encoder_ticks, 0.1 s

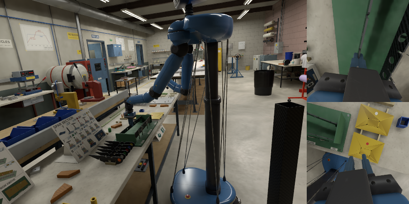R joints 31 -2 120 17 -106 -50, 423 -350 1003, 31 15 -94, 43 -90 0, 26. L joints -22 31 48 0 -79 -74, 568 20 849, 1 0 -100, -100 9 -1, 4. Torso joints 796. Base. Camera -81 1411 1434, 28 -93 -25, -96 -27 -9
2404,2024,3415,2244,840,1477,26,1799,2404,2590,2046,1153,1212,4,796,0,0,2048

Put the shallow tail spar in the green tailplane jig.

2404,2024,3415,2244,840,1477,26,1799,2409,2580,2045,1153,1212,22,796,0,0,2048
